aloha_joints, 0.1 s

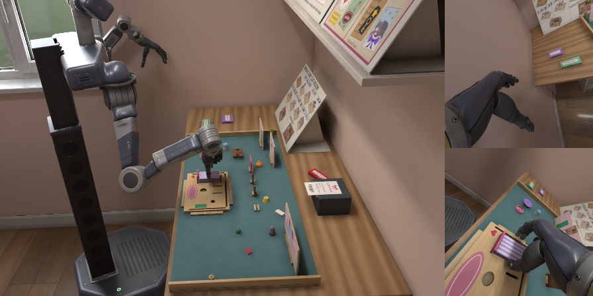R joints 92 35 -60 99 74 -108 -72, 341 -351 866, 0 2 -100, 41 91 2, 58, tips 15 10 124, 24 83 126, 7 83 126, -10 40 66, -22 39 60. L joints 91 76 -48 119 83 -98 19, 367 367 1091, 0 0 -100, -100 0 0, 96, tips 15 12 123, 21 -106 124, 4 -106 125, -13 -107 122, -28 -104 102. Torso joints 560. Base. Camera -133 -1566 1697, 35 80 -49, 90 -42 -4
[1.581, 1.332, -0.844, 2.074, 1.443, -1.719, 0.335, 1.00, 0.015, 0.012, 0.123, 0.021, -0.106, 0.124, 0.004, -0.106, 0.125, -0.013, -0.107, 0.122, -0.028, -0.104, 0.102, 1.607, 0.614, -1.039, 1.734, 1.288, -1.893, -1.263, 0.60, 0.015, 0.010, 0.124, 0.024, 0.083, 0.126, 0.007, 0.083, 0.126, -0.010, 0.040, 0.066, -0.022, 0.039, 0.060, 0.560, 0.000, 0.000, 0.000]

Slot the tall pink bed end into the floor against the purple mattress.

[1.581, 1.332, -0.844, 2.074, 1.442, -1.719, 0.335, 1.00, 0.015, 0.012, 0.123, 0.021, -0.106, 0.124, 0.004, -0.106, 0.125, -0.013, -0.107, 0.122, -0.028, -0.104, 0.102, 1.600, 0.607, -1.029, 1.741, 1.272, -1.869, -1.219, 0.37, 0.015, 0.022, 0.124, 0.024, 0.070, 0.126, 0.007, 0.071, 0.126, -0.010, 0.040, 0.065, -0.021, 0.039, 0.060, 0.560, 0.000, 0.000, 0.000]
